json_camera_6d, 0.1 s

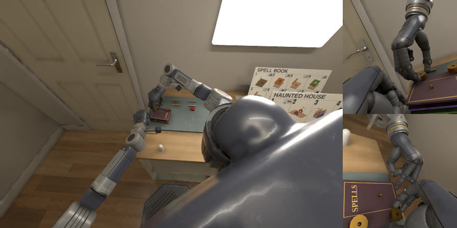R -93 -47 743, -7 62 78, -77 47 -44, 24, tips 15 26 124, 24 65 125, 6 66 125, -10 40 66, -21 39 60. L -142 13 717, 12 1 99, 23 97 -4, 0, tips 21 -44 80, 18 -46 124, 6 -43 74, -10 -40 66, -22 -39 60. Base. Head -41 52. Camera 627, 0 -62 -79
{"right": {"position": [-0.093, -0.047, 0.743], "rotation": [0.634, 0.635, -0.441, -0.770, 0.467, -0.435], "gripper": 0.024, "thumb": [0.015, 0.026, 0.124], "index": [0.024, 0.065, 0.125], "middle": [0.006, 0.066, 0.125], "ring": [-0.010, 0.040, 0.066], "little": [-0.021, 0.039, 0.060]}, "left": {"position": [-0.142, 0.013, 0.717], "rotation": [0.965, -0.235, -0.118, 0.232, 0.972, -0.039], "gripper": 0.000, "thumb": [0.021, -0.044, 0.080], "index": [0.018, -0.046, 0.124], "middle": [0.006, -0.043, 0.074], "ring": [-0.010, -0.040, 0.066], "little": [-0.022, -0.039, 0.060]}, "base": [0.000, 0.000, 0.000], "head": [-0.720, 0.902]}

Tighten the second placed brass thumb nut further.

{"right": {"position": [-0.093, -0.046, 0.746], "rotation": [0.634, 0.635, -0.440, -0.770, 0.467, -0.435], "gripper": 0.015, "thumb": [0.015, 0.031, 0.124], "index": [0.024, 0.064, 0.125], "middle": [0.006, 0.063, 0.125], "ring": [-0.011, 0.040, 0.066], "little": [-0.022, 0.040, 0.059]}, "left": {"position": [-0.142, 0.013, 0.718], "rotation": [0.965, -0.235, -0.117, 0.232, 0.972, -0.038], "gripper": 0.000, "thumb": [0.021, -0.044, 0.080], "index": [0.017, -0.048, 0.125], "middle": [0.006, -0.043, 0.074], "ring": [-0.010, -0.040, 0.066], "little": [-0.022, -0.039, 0.061]}, "base": [0.000, 0.000, 0.000], "head": [-0.719, 0.902]}
